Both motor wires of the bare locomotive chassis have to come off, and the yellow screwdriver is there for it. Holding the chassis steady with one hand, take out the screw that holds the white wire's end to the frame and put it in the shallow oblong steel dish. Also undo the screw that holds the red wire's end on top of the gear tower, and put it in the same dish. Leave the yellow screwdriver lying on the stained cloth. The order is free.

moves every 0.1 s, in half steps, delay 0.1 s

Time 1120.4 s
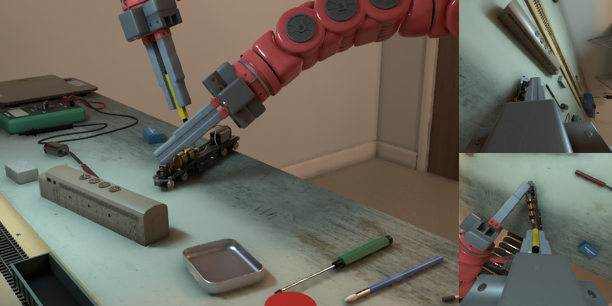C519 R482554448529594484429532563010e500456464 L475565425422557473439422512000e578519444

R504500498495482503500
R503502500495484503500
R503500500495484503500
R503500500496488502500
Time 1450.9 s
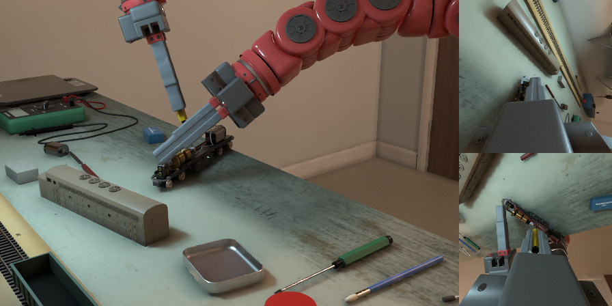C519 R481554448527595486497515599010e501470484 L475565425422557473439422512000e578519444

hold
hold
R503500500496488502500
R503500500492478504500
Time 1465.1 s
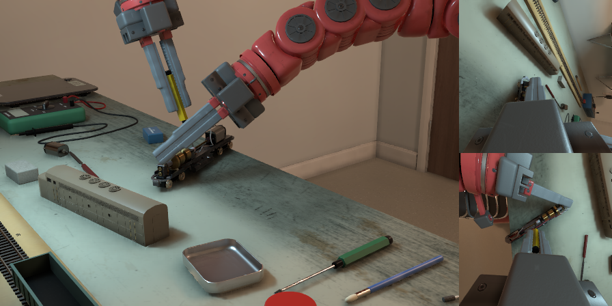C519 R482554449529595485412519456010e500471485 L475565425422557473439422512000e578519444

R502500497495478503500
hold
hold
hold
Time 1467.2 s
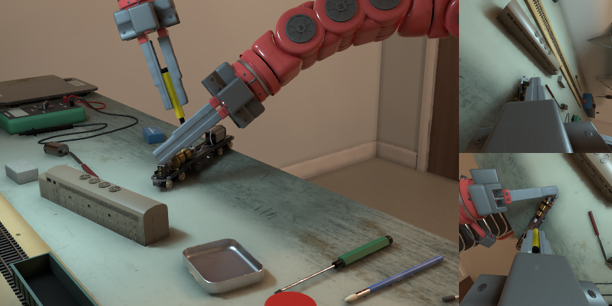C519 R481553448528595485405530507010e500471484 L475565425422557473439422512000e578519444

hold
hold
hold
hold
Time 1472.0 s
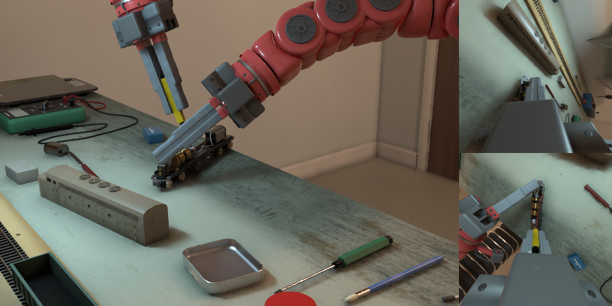C519 R481555449531593483416536541010e499473485 L475565425422557473439422512000e578520444

hold
hold
hold
hold
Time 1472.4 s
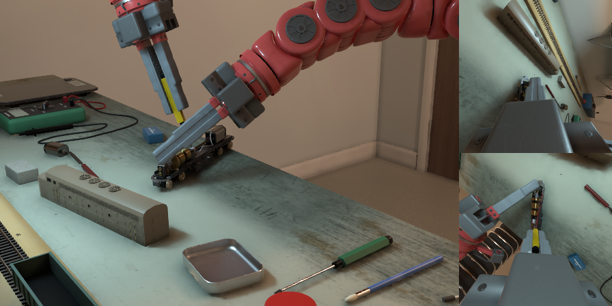C519 R481555449531593483416536541010e499473485 L475565425422557473439422512000e578520444

hold
hold
hold
hold
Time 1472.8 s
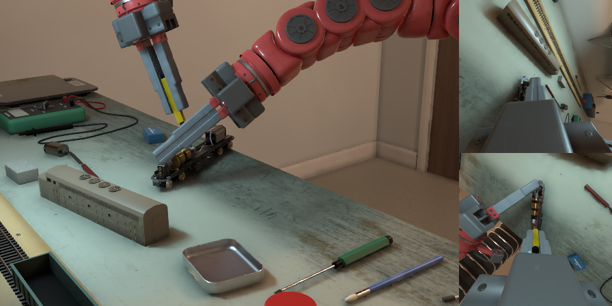C519 R481555449531593483416536541010e499473485 L475565425422557473439422512000e578520444

R504498498
hold
hold
hold
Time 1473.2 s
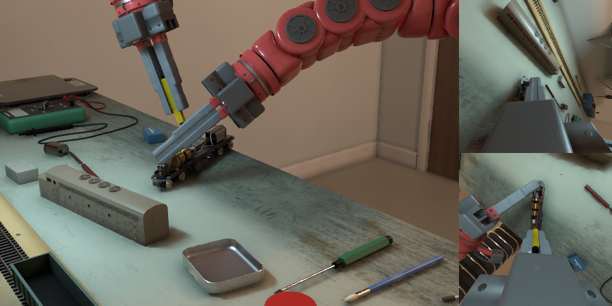C519 R481555449531593483416536541010e499473484 L475565425422557473439422512000e578520444

hold
hold
hold
hold
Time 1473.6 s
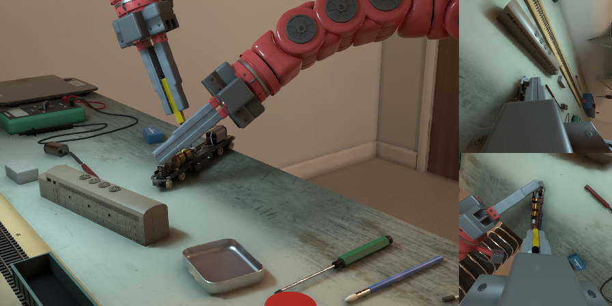C519 R481555449531593483416536541010e499473484 L475565425422557473439422512000e578520444

R503496500
hold
hold
hold
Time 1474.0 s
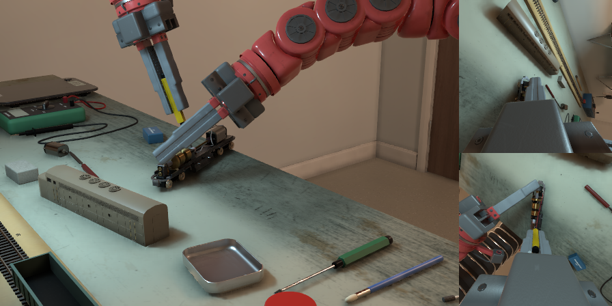C519 R481555449531593483416536541010e499473484 L475565425422557473439422512000e578520444

hold
hold
hold
hold
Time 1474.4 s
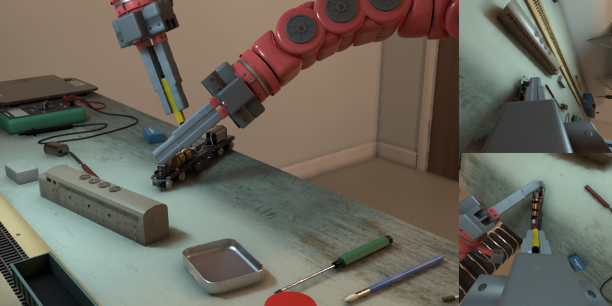C519 R481555449531593483416536541010e499473484 L475565425422557473439422512000e578520444

hold
hold
hold
hold
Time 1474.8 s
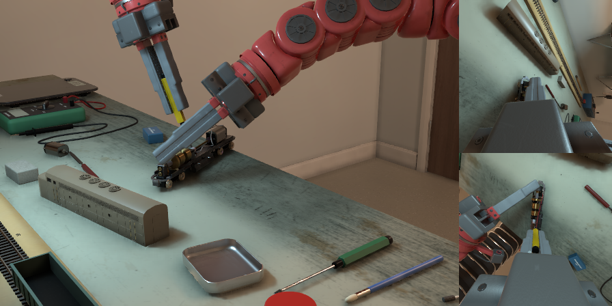C519 R481555449531593483416536541010e499473484 L475565425422557473439422512000e578520444

hold
hold
R504496498
hold
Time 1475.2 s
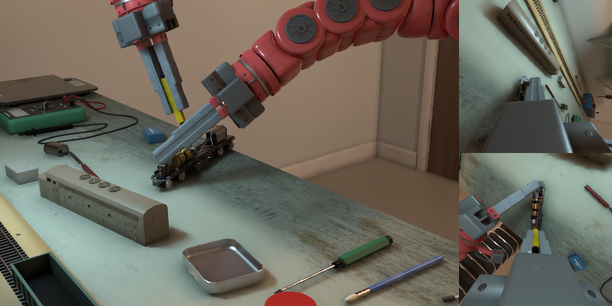C519 R481555449531593483416536541010e499473484 L475565425422557473439422512000e578520444

hold
R504496501
hold
hold
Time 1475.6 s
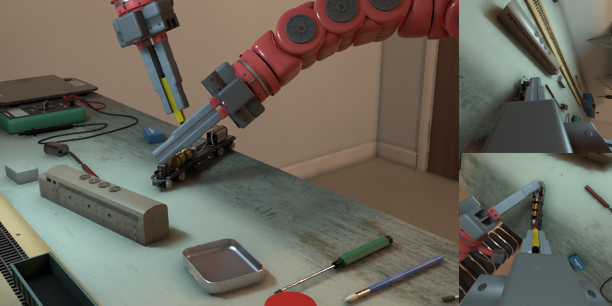C519 R481555448531594483416535541010e499472484 L475565425422557473439422512000e578520444

hold
hold
hold
R503496500
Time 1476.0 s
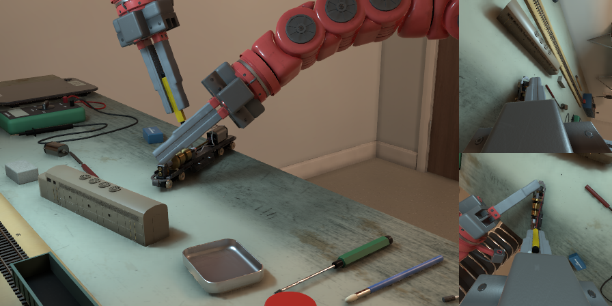C519 R481555449531593483416535541010e499472485 L475565425422557473439422512000e578520444

hold
hold
hold
hold
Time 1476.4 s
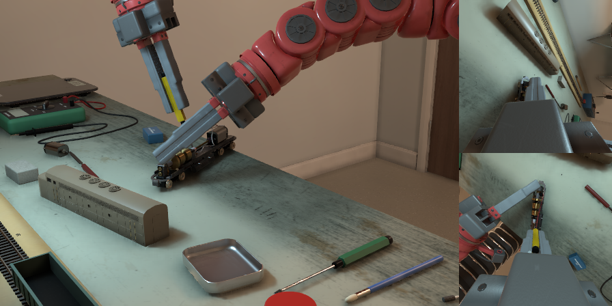C519 R481555449531593483416536541010e499472485 L475565425422557473439422512000e578520444

hold
hold
hold
hold
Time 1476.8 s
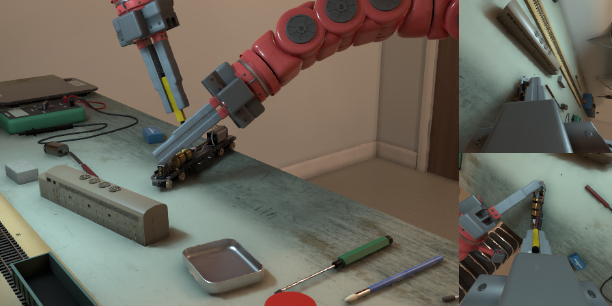C519 R481555449531593483416536541010e499472485 L475565425422557473439422512000e578520444

hold
R502496501
R500494503
R500492503
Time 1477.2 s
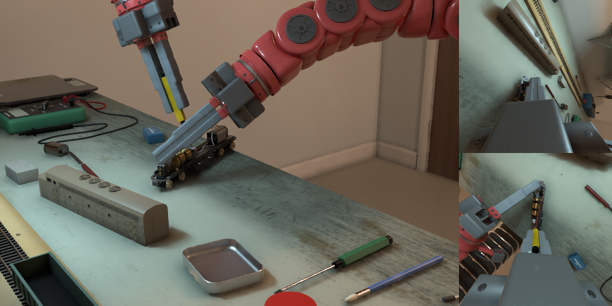C519 R481555449531593483416536541010e499472485 L475565425422557473439422512000e578520444

R500492503
hold
hold
hold
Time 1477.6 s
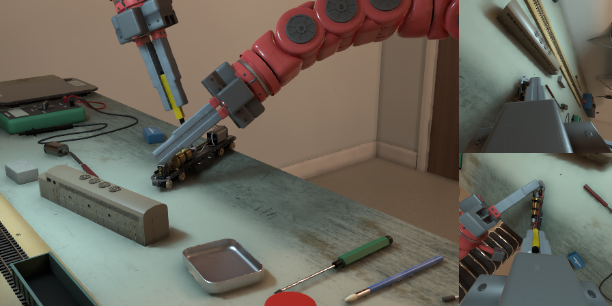C519 R480554449531593483416536541010e499472485 L475565425422557473439422512000e578520444

hold
Re492492497
Re490476497
Re484464495
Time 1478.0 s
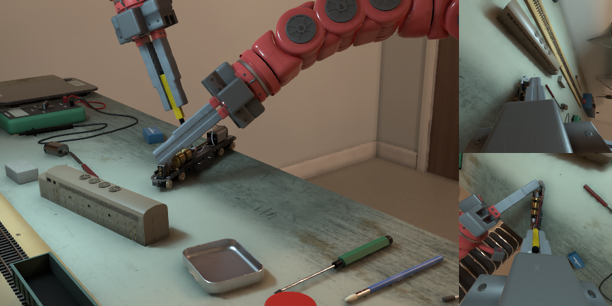C519 R480554449531593483416536541010e498472485 L475565425422557473439422512000e578520444

Re480456490
Re478456486
Re479456481
Re482464481
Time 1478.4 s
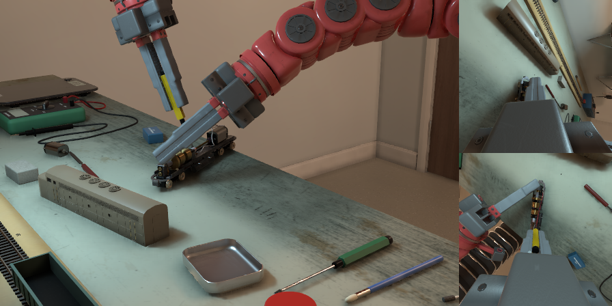C519 R481554449532593483416536541010e496465484 L475565425422557473439422512000e578519444

Re484468478 Le494496498
Re487470475
Re487474475 Le497500500
Re489478476
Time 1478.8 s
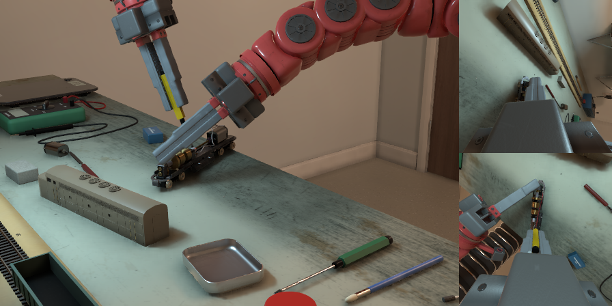C519 R480554449532593483416536541010e493459481 L475565425422557473439422512000e578519444

Re490480474 Le497498498
Re489482476
hold
Re495492481
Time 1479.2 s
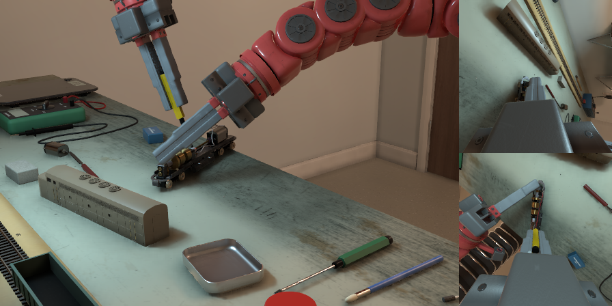C519 R480554449532593483416536541010e491455477 L475565425422557473439422512000e578519444

R501496498
Re498494480
hold
Re498498483
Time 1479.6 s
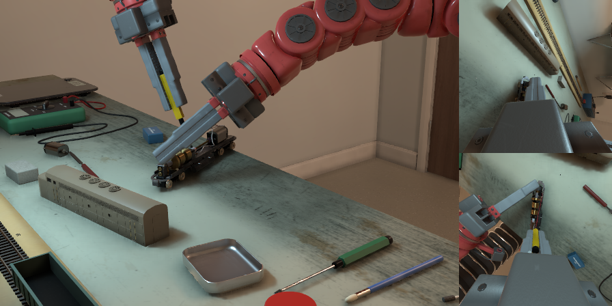C519 R480554449531593483416536541010e491453474 L475565425422557473439422512000e578519444

hold
Re504504482
hold
hold
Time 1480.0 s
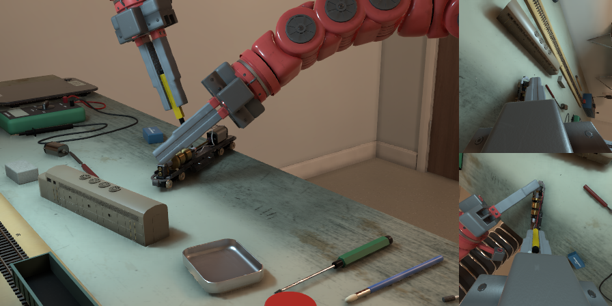C519 R480554449532593483416536541010e490452472 L475565425422557473439422512000e578519444

R503498500e507508488
Re512512484 L504502501
hold
Re518518484
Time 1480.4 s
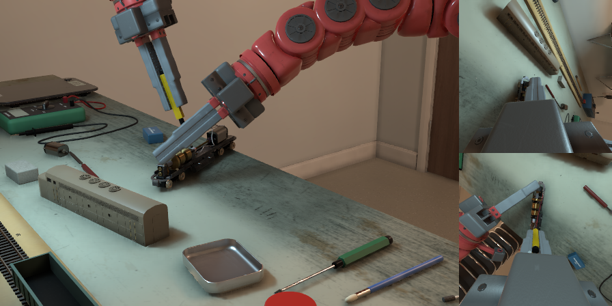C519 R480554449532593483416536541010e491453470 L475565425422557473439422512000e578519444

L504502501
Re522524482
Re521528483
Re526532480
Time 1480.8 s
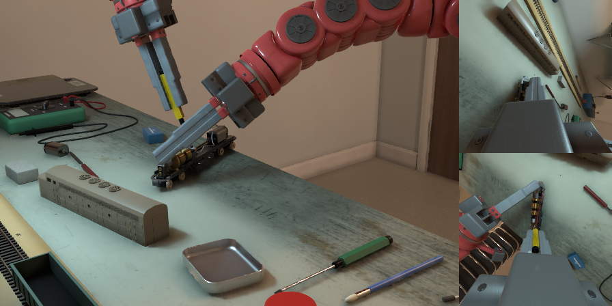C519 R480554449531593483416536541010e494454469 L475565425422557473439422512000e578519444

Re528538484 Le495500496
Re530542485 Le497502498
Re527544488 Le498502499
Re527546491
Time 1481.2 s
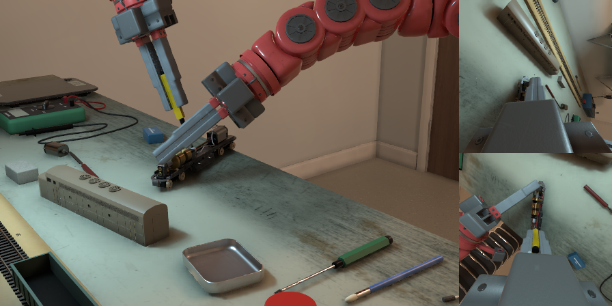C519 R480554449531593483416536541010e498459466 L475565425422557473439422512000e578519444

Re524546496
Re520548500
Re521548509
Re516550512
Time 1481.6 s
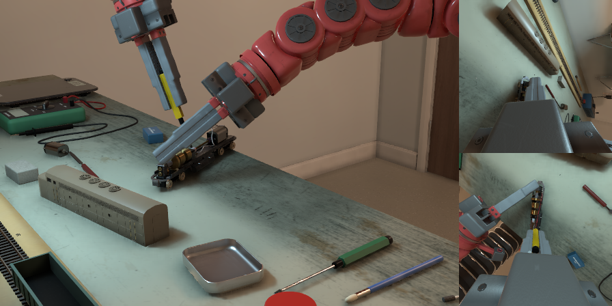C519 R480554449531594483416535541010e503466465 L475565425422557473439422512000e578519444

Re514546518
Re507546523
Re505542527
R503498502e499540530
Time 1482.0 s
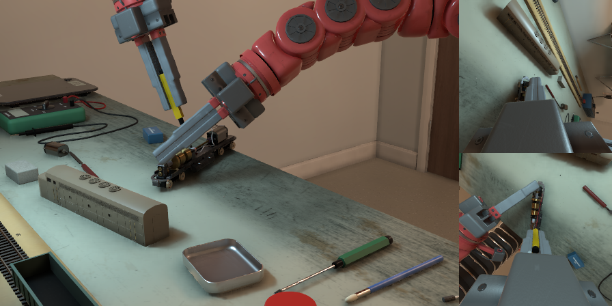C519 R480553449531594484416535541010e505473467 L475565425422557473439422512000e578519444

R503498500e498536529
Re496534528
R505498504497510498500e496530535
R502498507495522493500
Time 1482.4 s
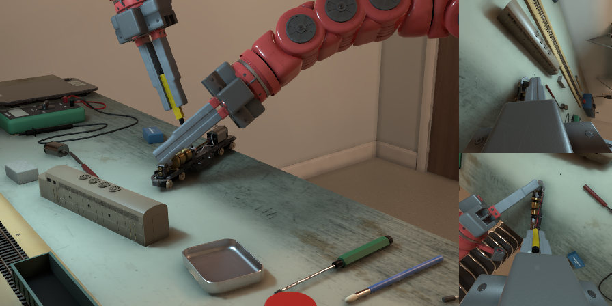C519 R480554449531594484416535541010e506480472 L475565425422557473439422512000e578519444

R504500511493534492500e496512538
R504502514493540489500e500506538
R506502512493542489500e507504536
R506500512492542491500
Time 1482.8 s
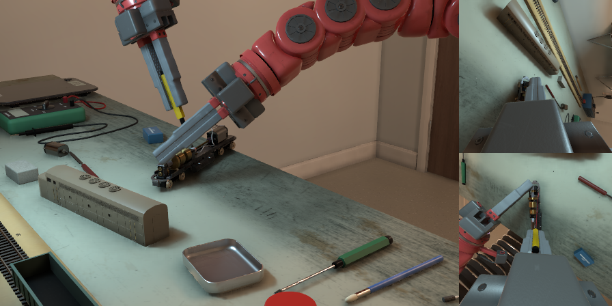C519 R481554451532591475426541554010e506482478 L475565425422557473439422512000e578519444

R504500511492542491500
R507498511492542491500
R507500511491542488500
R509500512493542489500
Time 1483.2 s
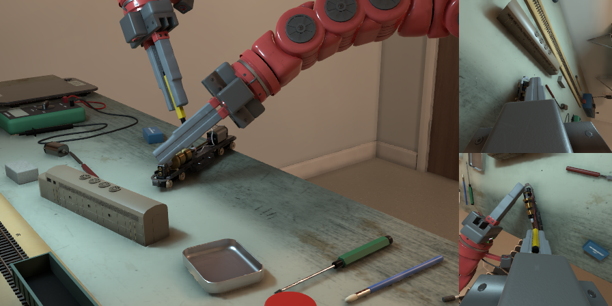C519 R481555453530588463444547568010e508482484 L475565425422557473439422512000e578519444

R507500511493540489500
R506500512493538492500e517496514
R504498511495534493500e525524543
R504500511495534493500e534552580
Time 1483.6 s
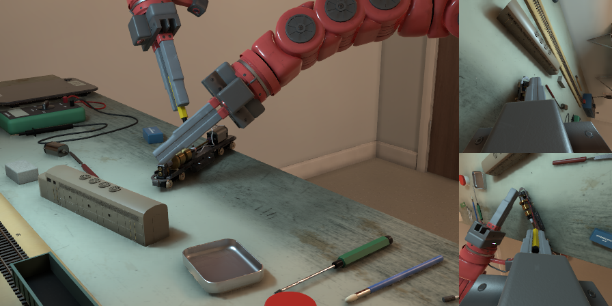C519 R482555454525585453463553576010e511481486 L475565425422557473439422512000e578519444

R511502509495536491500e538564601
R518502509491538488500e540558605
R522502507490540487500e540548598
R519502508489542489500e541540591
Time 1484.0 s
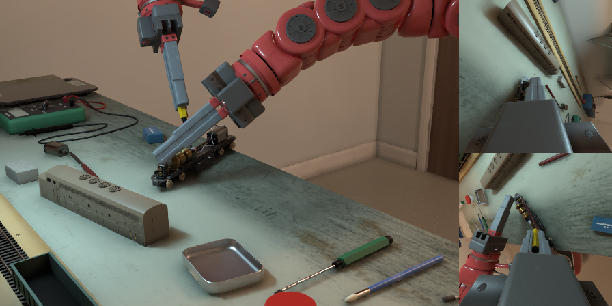C519 R482556456518583447482556581010e517489500 L475565425422557473439422512000e578519444

R517502508489542489500e544534580
R518502506489542489500e543528572
R515500504490542490500e542522563
R516500505491542488500e546522559
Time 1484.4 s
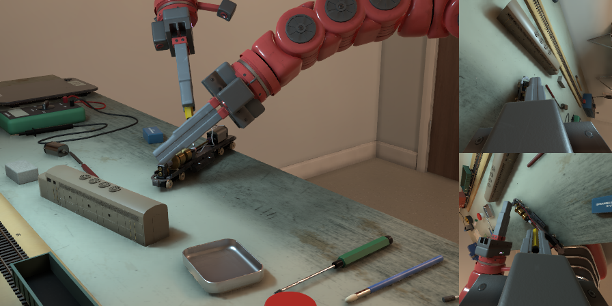C519 R485557458509578439507561579010e525495516 L475565425422557473439422512000e578519444

R515500504490542490500e545520553
R513500505490542490500e547522550
R515500504490540490500e544520547
R512498504493530492500e532512533
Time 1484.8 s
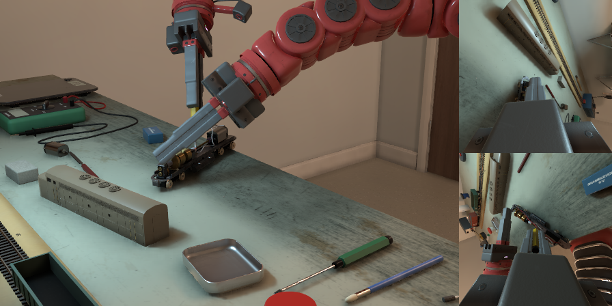C519 R486557458499576435526563573010e531497523 L475565425422557473439422512000e578519444

hold
hold
hold
hold
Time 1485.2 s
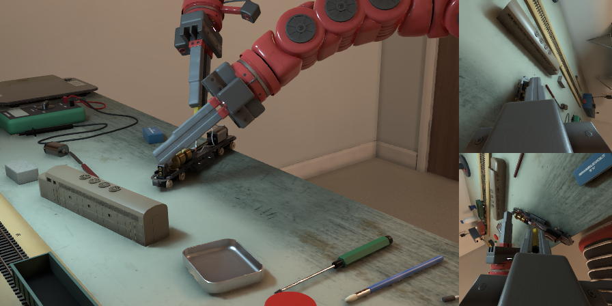C519 R487557459495574433535564568010e535499527 L475565425422557473439422512000e578519444

R504500498
R504502495
R505504494e501516496
Re504516498
R505500497
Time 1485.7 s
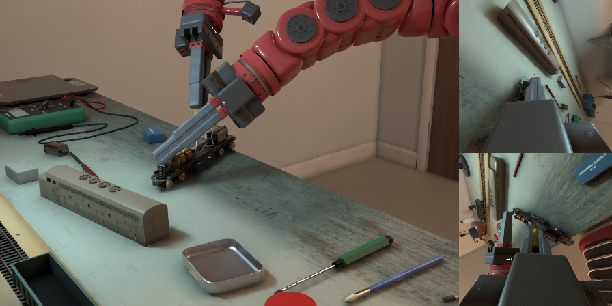C519 R487558458495574433535564568010e535500527 L475565425422557473439422512000e578519444

R503498500500502500500
hold
hold
hold
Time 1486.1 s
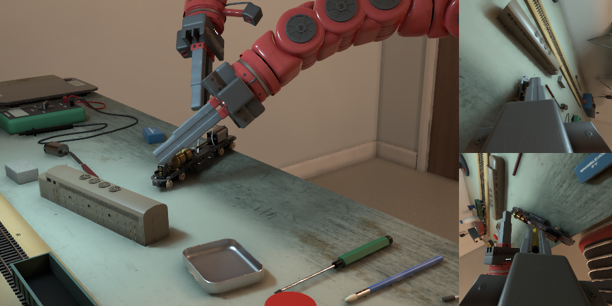C519 R488558458495574433536564568010e536501527 L475565425422557473439422512000e578519444

R501498498
R501500498
hold
R501500498e499514494
hold
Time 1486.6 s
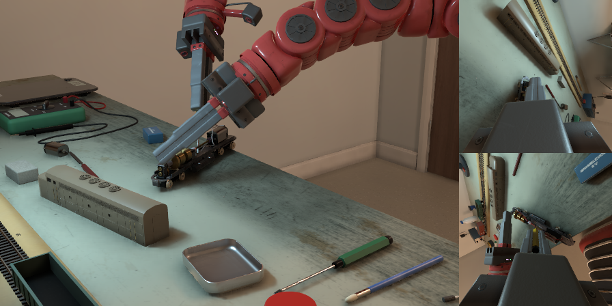C519 R488558458495574433536564568010e536501527 L475565425422557473439422512000e578519444

hold
hold
hold
hold
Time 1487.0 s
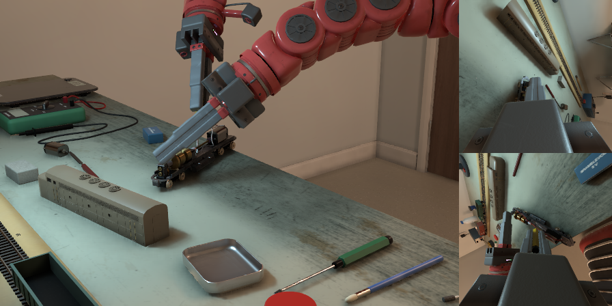C519 R488558458495574433536564568010e536503526 L475565425422557473439422512000e578519444

hold
hold
hold
hold
